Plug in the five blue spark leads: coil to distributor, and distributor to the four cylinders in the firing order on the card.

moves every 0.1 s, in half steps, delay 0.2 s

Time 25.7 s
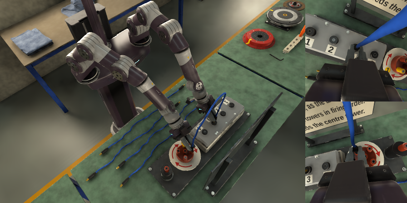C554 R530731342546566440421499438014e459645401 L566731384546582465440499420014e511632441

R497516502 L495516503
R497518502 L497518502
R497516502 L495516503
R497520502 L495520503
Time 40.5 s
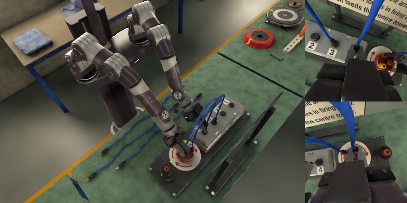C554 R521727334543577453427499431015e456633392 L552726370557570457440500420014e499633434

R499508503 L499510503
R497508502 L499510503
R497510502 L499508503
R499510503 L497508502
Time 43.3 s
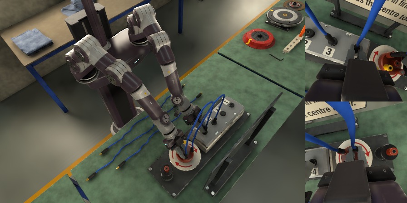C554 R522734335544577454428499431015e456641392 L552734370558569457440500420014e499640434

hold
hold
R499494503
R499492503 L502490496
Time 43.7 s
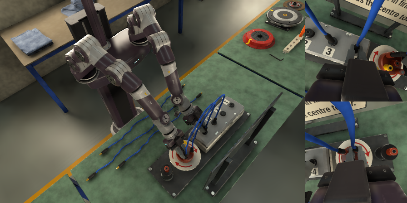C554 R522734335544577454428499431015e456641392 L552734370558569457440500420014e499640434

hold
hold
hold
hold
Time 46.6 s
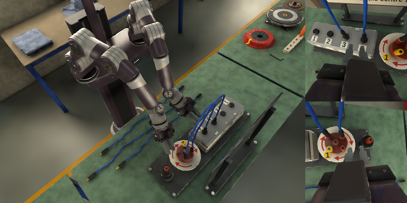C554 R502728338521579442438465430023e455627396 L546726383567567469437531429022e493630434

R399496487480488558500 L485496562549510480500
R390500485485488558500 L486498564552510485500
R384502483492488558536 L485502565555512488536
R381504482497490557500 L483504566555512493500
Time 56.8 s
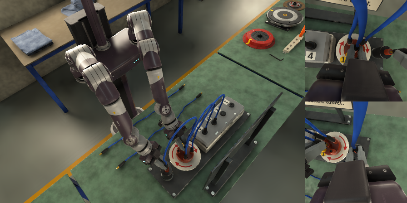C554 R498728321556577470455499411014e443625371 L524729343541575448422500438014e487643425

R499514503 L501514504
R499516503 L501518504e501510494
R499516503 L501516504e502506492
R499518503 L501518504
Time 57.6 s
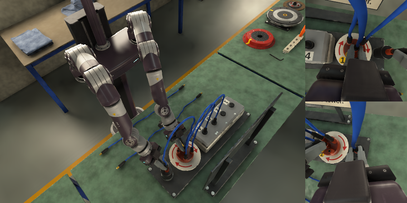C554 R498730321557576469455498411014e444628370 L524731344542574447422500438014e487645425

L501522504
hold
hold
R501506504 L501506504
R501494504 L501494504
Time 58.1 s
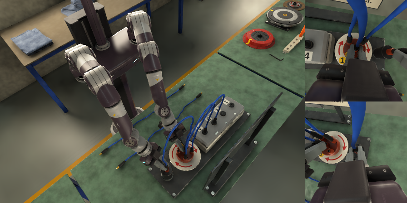C554 R498731321557576469455498411014e444629370 L524732343542573447422500438014e487646425

R501492504 L501490504
hold
R498490504
hold
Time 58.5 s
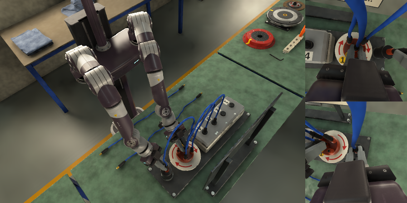C554 R498731321556578471455499411014e444627371 L524732343541575449422500438014e487644424

hold
hold
hold
hold
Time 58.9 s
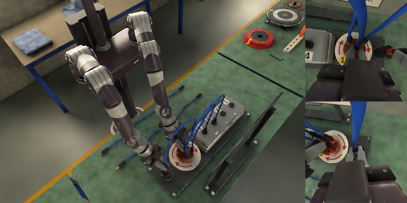C554 R498731321556578471455499411014e444627371 L524732343541576449422500438014e487644425

R499496506500500500500 L499496506500500500500
hold
hold
hold
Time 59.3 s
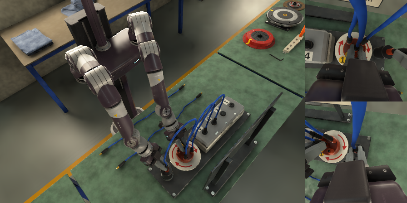C554 R498731321555578471455499411014e444627370 L524732343540576449422500438014e487643424

R501498504 L501498504
hold
hold
hold
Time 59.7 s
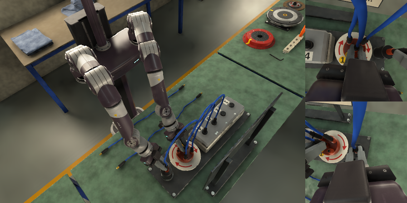C554 R498731321555578471455499411014e444627370 L524732343540576449422500438014e487644424

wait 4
R501498504500500500510 L501498504500500500510
R501498504500500500508 L501498504500500500508
hold
R499498503
R498498504
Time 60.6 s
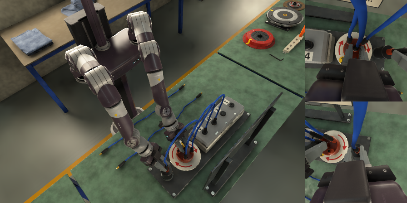C554 R498731321555578471455499411022e444627370 L525732343540576449422500438022e487644424

R480484513500502500500 L490484521503502498500
R458470523502504503500 L479468545511502498500
R447466529500500512500 L476466559522504486500
R450474530497494521500 L483474561531508468500
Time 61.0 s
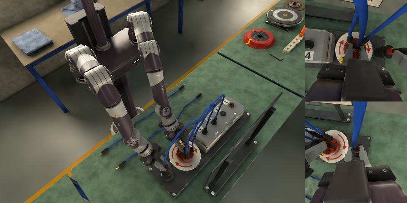C554 R497730322555578471454499411022e443626371 L524731345541576449421501438022e487642425

R456484524496492527500 L492484560538512459500
R460490519492490529500 L499488558541512457500
R457492518492486532500 L504492564545514459500
R452492522493486533500 L506492572549514461500
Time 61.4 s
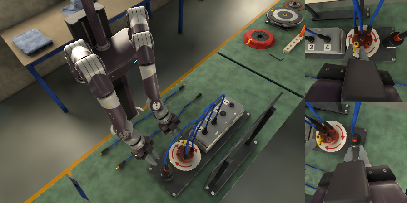C554 R486724327546584471457492410022e440616374 L520726356552576462421527446022e481633426

R449494524491486534500 L512494581552516466500
R449498524491484534536 L518496586554516472536
R444504524493482538500 L525500593555516478500
R442506521493482540500 L530504597558516484500
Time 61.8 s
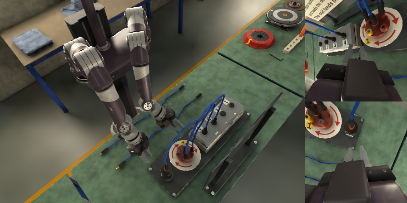C554 R477723330529591469470478407022e439610377 L521725370569570480428563471022e476631425

R441512519494482542500 L537510605560514490500
R441514519495480544500 L543512610561512494500
R441518519496478545500 L547514613559512500500
R443520518496478545500 L550518613558510505500
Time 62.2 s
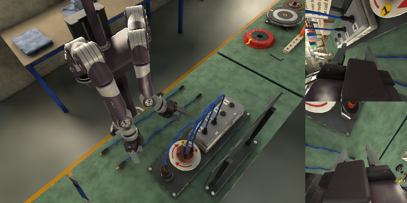C554 R465724333508594467490468406058e441608379 L527726390575566499434575508058e478629426

R443526515498478544500 L554522613556506509500
R445530514499478546500 L556526612554504510500
R448534512498474549500 L556530609550502515500
R452538510499474550500 L557534606548502519500
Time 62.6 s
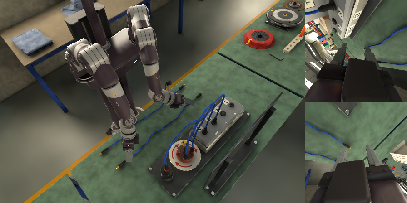C554 R453728336485592465516467407058e444611379 L537730413574565520434562543058e486630428

R455544508499472550500 L555540600546502523500
R459548510500470552500 L553544592542504525500
R465554508499466553500 L544548579538506525500
R473558506498466552500 L534550564535510525500
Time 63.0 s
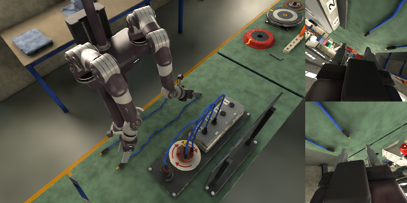C554 R443737337461583459544478413058e451623377 L548737435565563542429533562058e500636430

R483552504499474539500 L523544542526510521500
R491542504499484524500 L512536523514508515500
R495526503499492513500 L504522509506504506500
R497510502498496504500
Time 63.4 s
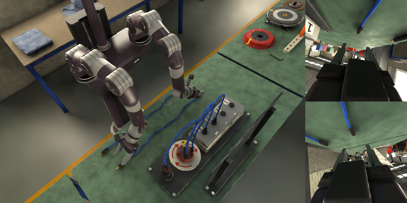C554 R437748338445566449566497425058e459642378 L556747448556563554429504570058e511646433

R498500501
hold
hold
hold
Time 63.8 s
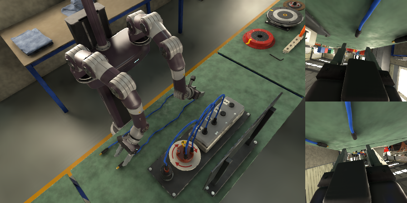C554 R437752338444563446569500428058e460647379 L557750449556563554430500572058e512649434

hold
L498498501
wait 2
R493508497500500500469 L502510503500502500469
R490518495500502500500 L503522505500504500500
R490528495 L503530505500504500500
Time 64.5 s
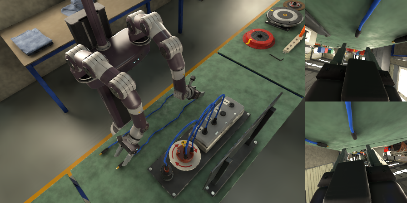C554 R437752338444563446569500428056e460647379 L557750449556563554430500572053e512649434

R492530495500502500500 L502532503500504500500
R494528499 L501528504
R498522501 L499522503
R499518503 L499518503
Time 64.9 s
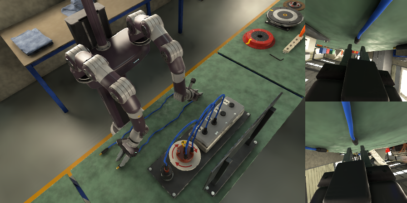C554 R435758336443563447568500427027e459653377 L558757449557563553432499574027e512655434

R499516503 L498516501
R500512500 L497512502
R500506500 L498506501
hold
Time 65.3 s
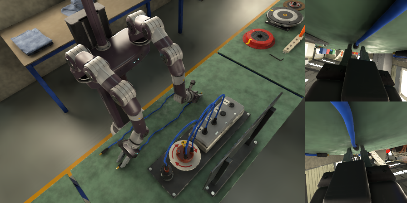C554 R435762336443563447568500427027e459658377 L558761450557563553432499574027e512659434

hold
R499500503500500500473 L498500501498500501473
hold
hold
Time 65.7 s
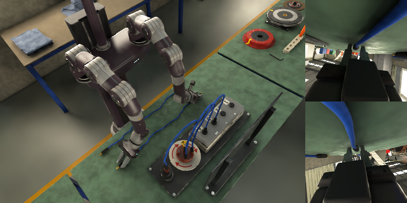C554 R435763336443563447568500427025e459659377 L558762449557563553432500574027e512660434

hold
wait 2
R502478499492502495500 L504478499496498493500
R507454500483506489500 L506454498487494484500
R514434503474512479500 L511434495475484476500
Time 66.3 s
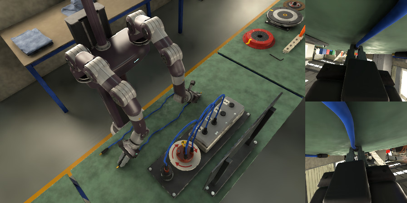C554 R435763337443563447568500427014e459659377 L558761449557563552432500573014e512660434

R520426506467516467500 L516428495465478468500
R529428508465518461500 L522428493458474465500
R535434506467518460500 L526434493457474466500
R539440501470518457500 L530442490454474470500
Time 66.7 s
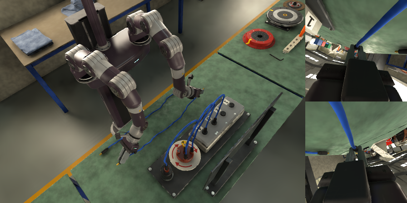C554 R439749337450562439559472424014e460647380 L561748448563562547427528562014e512649435

R539446498471518455500 L530446488453476471500
R537450495473518451500 L528450484451476472500
R536454493475518450500 L526454481450476475500
R538456497479520449500 L525456479450476478500
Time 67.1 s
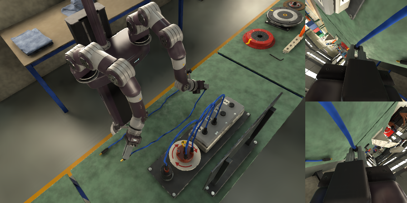C554 R448737337462561431534440428014e461635385 L567736446569561538428561533014e512638440

R542460499482518447500 L526460481449478481500
R549464506487516447500 L526464481447476484500
R555468512490514447500 L526468481445476488500
R564474521497514447500 L527472483445476493500
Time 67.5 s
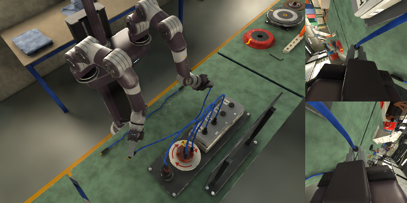C554 R457729336476563426498423436014e459626388 L573728441574562528437578494014e512630444

R571476528501512447500 L525474484445476495500
R579478537506510446500 L525478484445474500500
R582480542510508446500 L521480481446474504500
R588484548518508448500 L515484476446476509500
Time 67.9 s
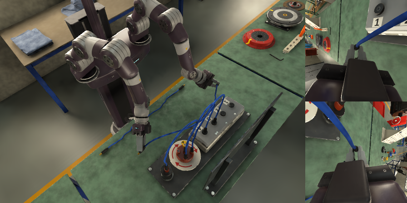C554 R471724341494567426463430439014e458619394 L578723437573566516447570453014e512625450

R591488548524510449500e500478522 L508486471447478513500
R591490548529512450500e501482516 L498490463446478520500
R591494548535512451500e499486510 L491492453450480525500
R594498542538512456500 L494498447454484528500
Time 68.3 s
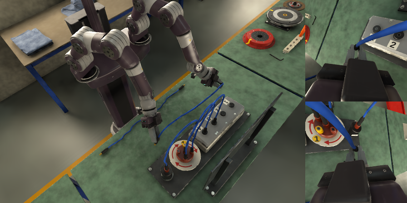C554 R490721351515575435436457436014e458613401 L582720432567575501455541421014e513621456

R594502527534510464500 L508502442458486523500
R593514499519506471500 L541516442468492509500
R584524472503502479500 L569526445481496496500
R564524463496500486500 L563528454489500490500
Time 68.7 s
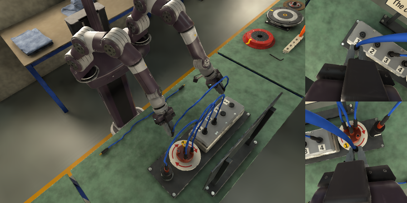C554 R510721358532582452422493437014e459613402 L583720420555582483462506408014e516619458

R540516467495500492500 L541518464493502490500
R515506483497500495500 L514506481
R499500496
hold
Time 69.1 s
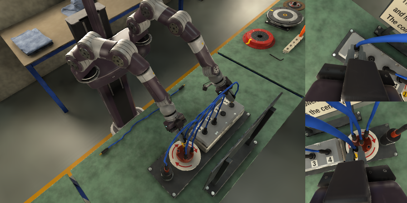C554 R522727351538578450421499438014e464624399 L595726411559578477463501407014e522632454

hold
L500500500
hold
R496500498
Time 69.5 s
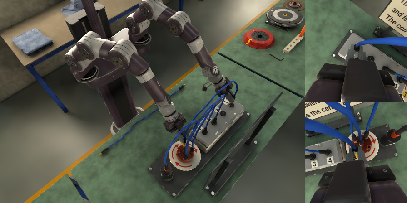C554 R522726351539577450421499438014e464624399 L595725411559577477462501407014e522632454

R494500499
hold
hold
hold
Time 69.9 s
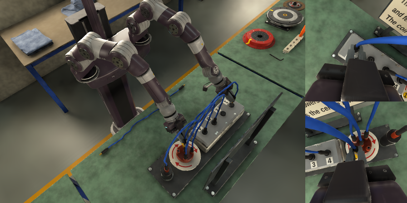C554 R522727351539578450421499438014e464625399 L595726411559577477462501407014e522632454

hold
hold
hold
R497500499 L497498502
R498504501 L496504501
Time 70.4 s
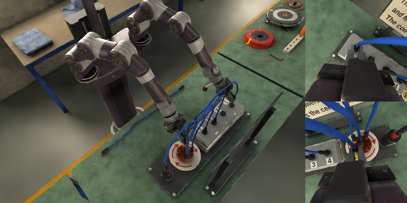C554 R522727351539578450421499438014e464625399 L595726411559577477462501407014e522632454

R498508501 L496508501
R498510501 L496510501
R498510501 L496510501
R498508501 L497508499
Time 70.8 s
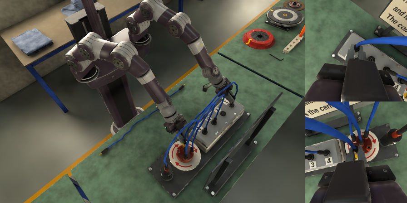C554 R522729351539578450421499438014e464626399 L595727411559577477462501407014e522634454

R497508499 L498508501
R496510501 L497508502
R496510501 L497510502
R497510502 L496508501499498498500
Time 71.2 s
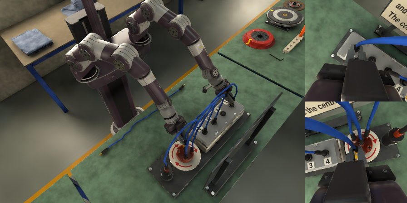C554 R522731351539578450421499438014e465628398 L595730411559578477462501407014e522636454

R497514499 L496512501
R497514499 L495514503
R497514499 L495516503
R497516499 L495516503
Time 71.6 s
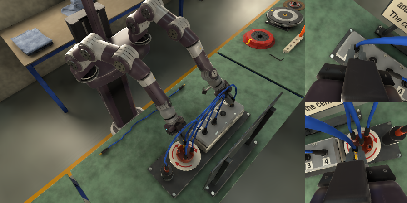C554 R522733351539577450421499438014e465630398 L595731411560576477463501407014e522639454

R497518499 L495516503
R497522499 L495520503
R499526498 L495526503
R499526498 L495528503
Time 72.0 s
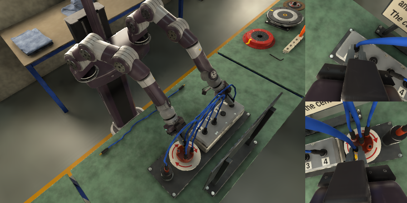C554 R522734351540576449421500438014e465632398 L595732411561576476463501407014e522641454

R499524498 L495528503
hold
hold
R502502496500500500500 L502502496500500500500
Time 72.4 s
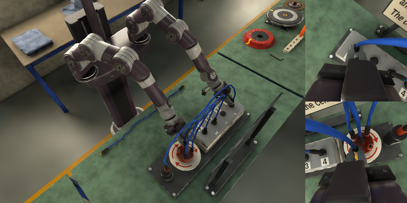C554 R522734351540576449421499438014e466633398 L595734411562575476463501407014e521643454

R501504497501500502500
hold
hold
hold
